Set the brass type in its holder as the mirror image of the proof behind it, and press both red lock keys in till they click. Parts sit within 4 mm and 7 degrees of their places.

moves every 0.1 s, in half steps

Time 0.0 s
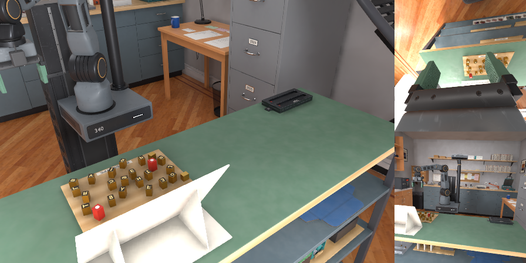C531 R381582452500600500577500564094e392524535

hold
B500500503
B500500510
B500500522
B500500533
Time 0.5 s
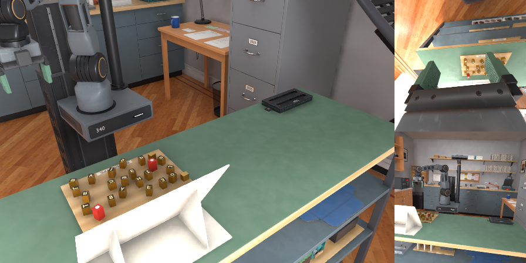C531 R386582452500600500574500567094e393524536

R502500500 B500500543
B500500551
B500500559
B500500565
B500500570
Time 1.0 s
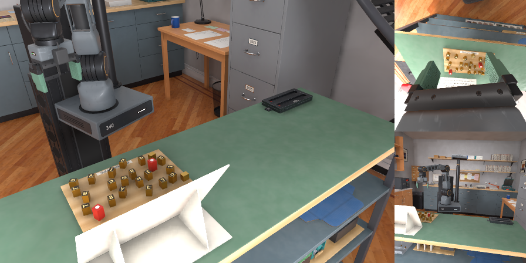C531 R408582455500600500558500581094e396524538

R502500500 B500500575
B500500579
B500500580
B500500581
B500500579
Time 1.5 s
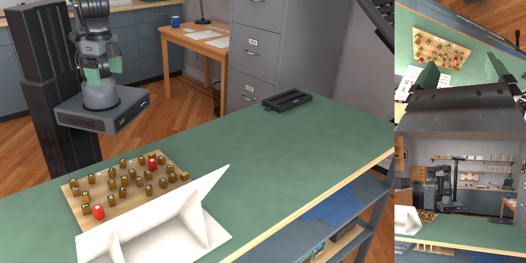C531 R434583465500600500535500594094e401524542

B500500576
B500500572
B500500566
B500500559
B500500551
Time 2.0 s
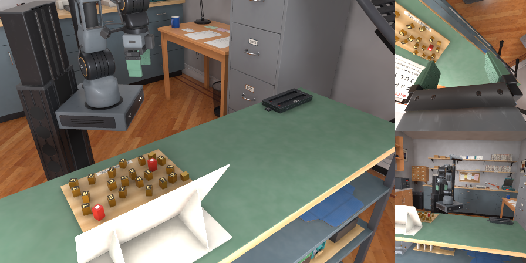C531 R457583482500600500507500600094e404524547

R498500500 B500500542
B500500532
B500500522
R500500498 B500500512
B504500505
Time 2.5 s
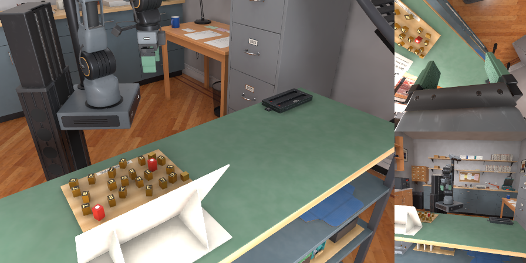C531 R463582489500600500498500600094e405524550

B517500503
R502500500 B532500506
B543500509
B546500510
B539500509
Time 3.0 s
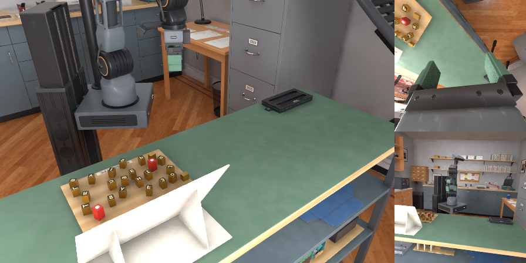C531 R485582492500600500496500600094e422524550

B525500507
B510500501
B503500490
B503500477
B505500464
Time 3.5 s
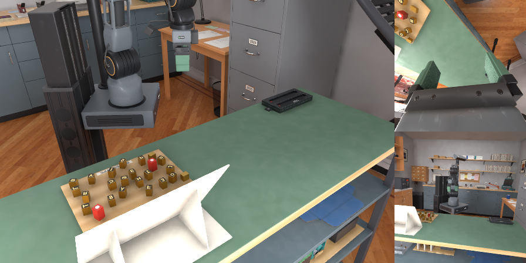C531 R487582489500600500499500600094e429524550

R500500498 B507500454
B509500444
B511499436
B512499430
B512499426
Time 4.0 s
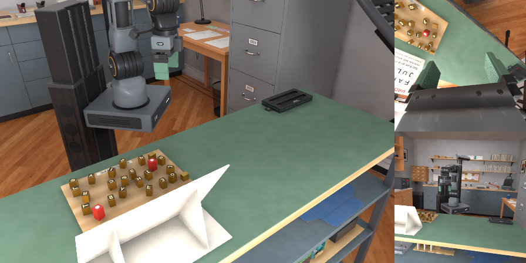C531 R475582472500600500522500598094e432524546

B512499423
R500500498 B513499423
B513499425
B512499429
B511499435
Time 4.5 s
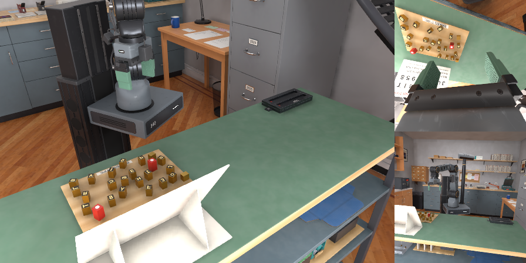C531 R456582456500600500548500588094e435524538

B509499443
B508499453
R500500502 B506500463
B504500475
B502500488
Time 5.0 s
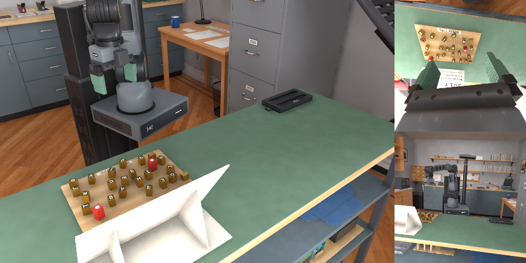C531 R444582450500600500560500580094e436524534

hold
R502500500
hold
hold
R500500498500504500460
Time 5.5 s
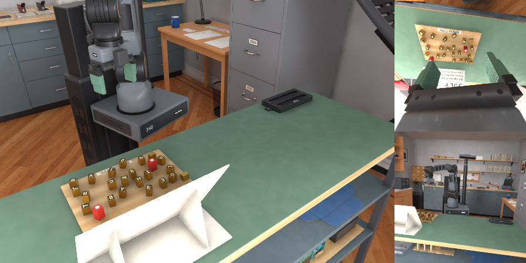C531 R444582450500600500561500580094e436524534

R499506492502520502460
R496514484507538505460
R495520474511560507460
R495526468513578509460
R496528462515588508460
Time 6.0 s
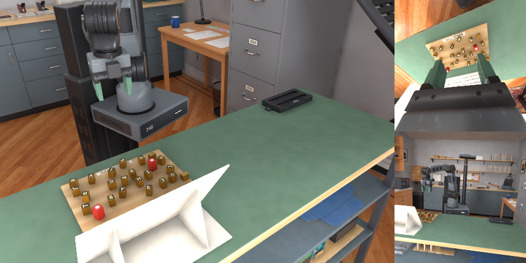C531 R444587444496599509592500539060e437526524

R498530458517590504461
R497530456516590502500
R495530454516590500500
R495528452516590496500
R494528448515590492500
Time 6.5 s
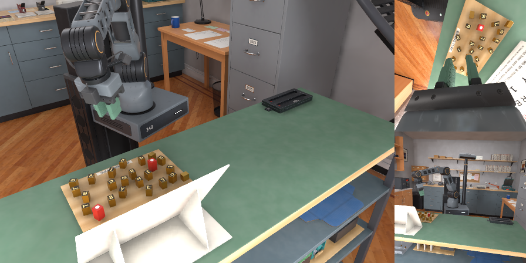C531 R443595431511597523590500456025e436533505

R494530446513590491500
R492530447511590489500
R490528445509590487500
R488528443506592485500
R486530441504592483500
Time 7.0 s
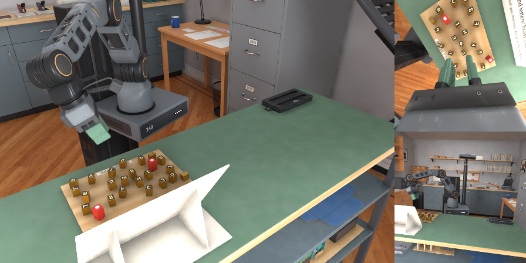C531 R441603416539592511526501404025e430541493

R482528442500590482500
R480528442498590482500
R478528442494592485500
R476530444492592485500
R474532446489590487500
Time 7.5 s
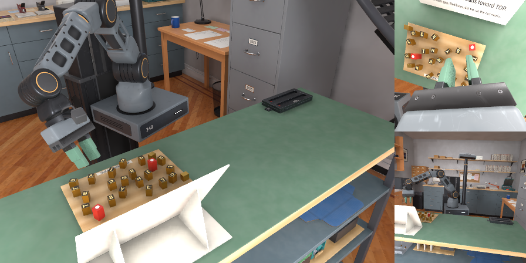C531 R435611400546584470445501417025e426542493

R472546449487590489500
R475558454487584491500
R483566470489558495500
R491562487494530499500
R496540496
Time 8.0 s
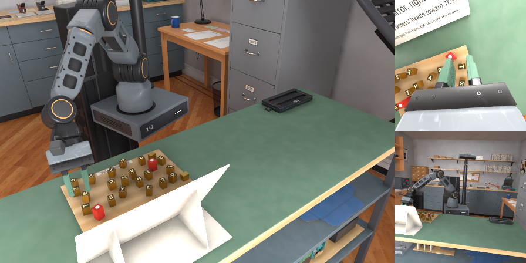C531 R430627391528578444410501457025e427543491

R500512500498504502500
hold
hold
R504508502
R506518501500502500500
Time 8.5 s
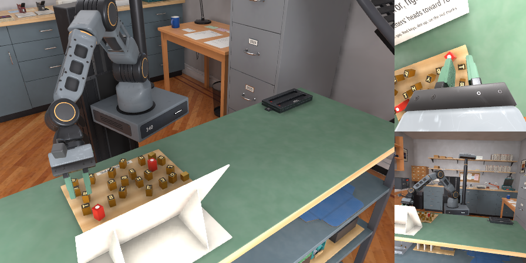C531 R431628391527578443410500457025e427544491

R506530501
R502538500
R500532500
R500520500
R500510502
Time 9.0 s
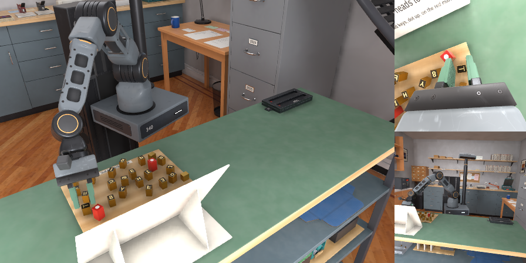C531 R432635391526578443409500458025e427547487

R500506500500500500475
hold
R500500500
hold
hold
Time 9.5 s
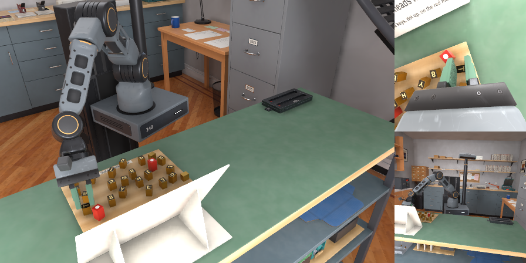C531 R432636391526578443409500458019e427547487

hold
R500496500
R500472500
R504448504500498500500
R531434527500490500500
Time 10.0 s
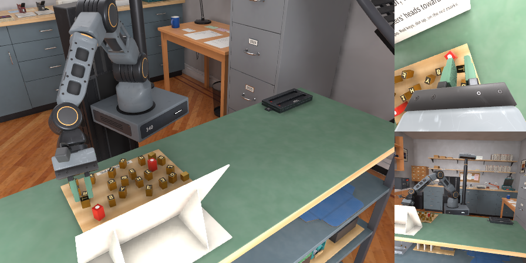C531 R432631392527578443409500458019e427544490

R562440554500482500500
R584460573500478500500
R596484584500474500500
R602498588500472500500
R602500590502472500500
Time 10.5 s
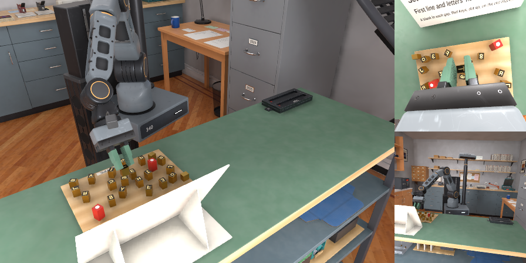C531 R456622414539578450421499438019e435533505

R602502590502472500500
R602502590500470500500
R600500590500470498500
R600500590502472498500
R602500590502472500500
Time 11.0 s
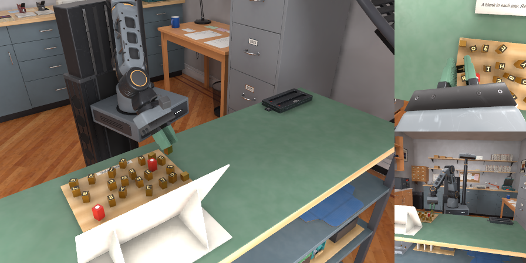C531 R483622438550578462440500420019e440528518

R602502590500472500500
R600500590500472500500
R600500590502470500500
R600500590502470500500
R598502590500472498500
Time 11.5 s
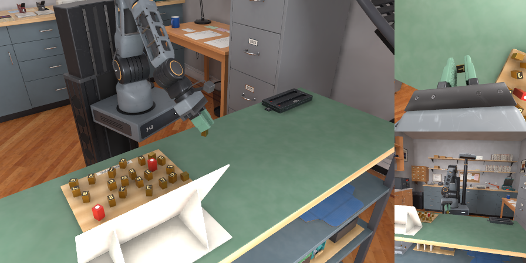C531 R509622463558578476463500407019e445526526

R600500592500472498500
R600500592502472500500
R600500590502470500500
R600500590500470498500
R600500592500472498500
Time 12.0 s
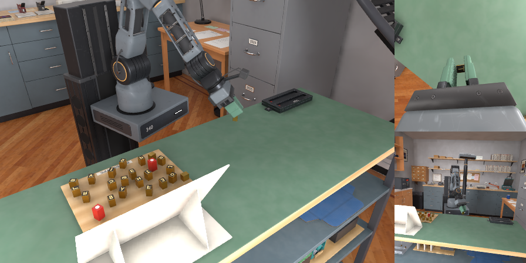C531 R536622488562578492488500401019e452527529

R600498592500472500500
R600498590502472500500
R600500590502472500500
R600500592500472498500
R598500592500472498500
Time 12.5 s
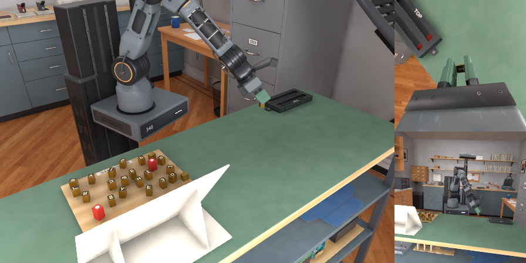C531 R562622513562578508514500401019e466531530

R598498592502470500500
R600498590502470500500
R600500590500472498500
R598500592500472498500
R598500592500472498500
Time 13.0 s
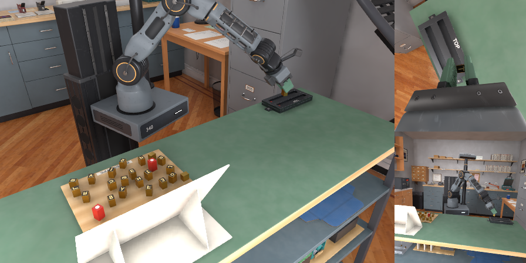C531 R588622538558578524539500408019e483541535

R598502590502472500500
R596506588502472500500
R592512585500474498500
R569522565500482498500
R545530541502488498500
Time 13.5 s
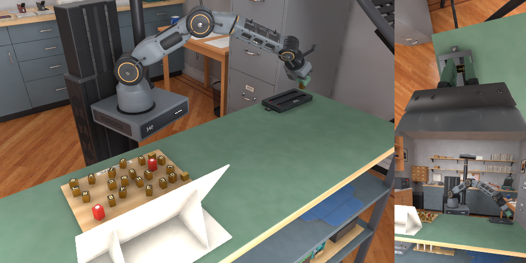C531 R609625558551578536558500418019e501561541

R520520520
R507508505
hold
hold
R500502500
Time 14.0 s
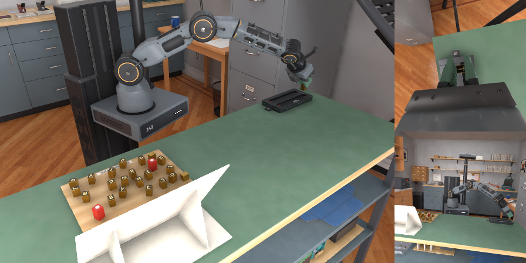C531 R611627560551578537559500419019e504565541

hold
R502504500500498500500
R508508497
R508514497
R504518498
R500522500
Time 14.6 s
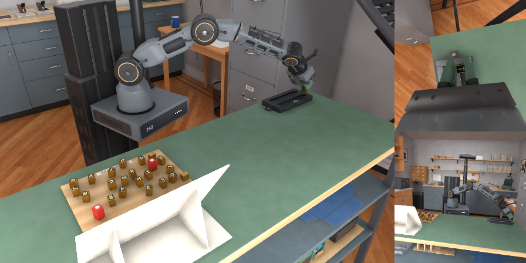C531 R612630560550578538560500420019e505568541

R500520500
R500518500
R502518500
R502516502
hold
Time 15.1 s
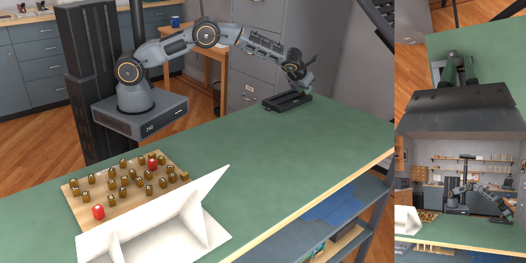C531 R612635560550578538560500420019e507570541

hold
R500502500500498500510
R500502500500498500506
R500502500500500500500
hold
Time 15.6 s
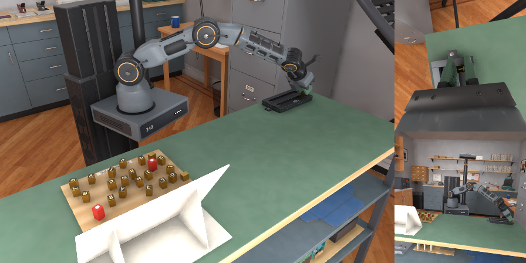C531 R612635560550578538560500420019e507570541

hold
hold
R500484500
R500458498
R478442484500502500500
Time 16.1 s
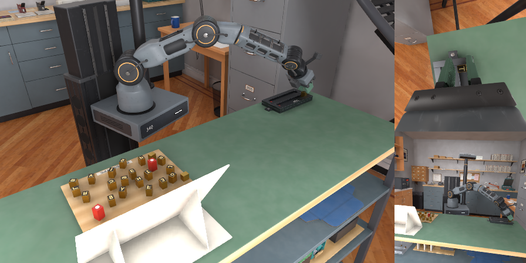C531 R612631560550578538560500420025e506569541

R443446458500508502500
R415462437498512502500
R400482426498512502500
R393496423498512504500
R393500421498514504500
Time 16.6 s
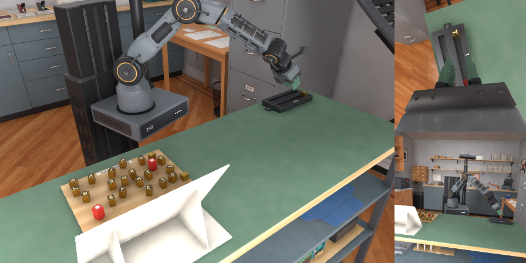C531 R591623543553579532552500415025e489546535

R393502421498514504500
R391502421498512504500
R393502421498512504500
R393502423498514504500
R393504423498514504500
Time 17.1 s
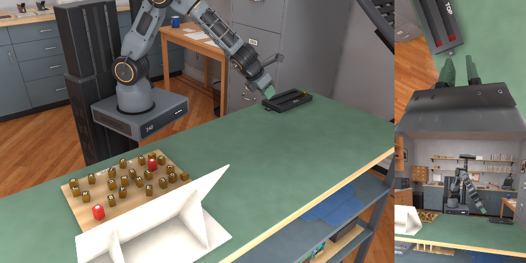C531 R562623521555580524541500409025e470533530

R393502423498514504500
R395502421498512504500
R393502421498512504500
R393504421498514504500
R395502423498514504500
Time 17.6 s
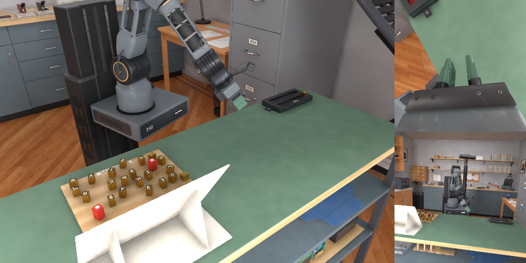C531 R534623500555582517529500404025e454527529

R393502421498514504500
R393502421500514504500
R395502421500514504500
R395502421498512504500
R393502421498512504500
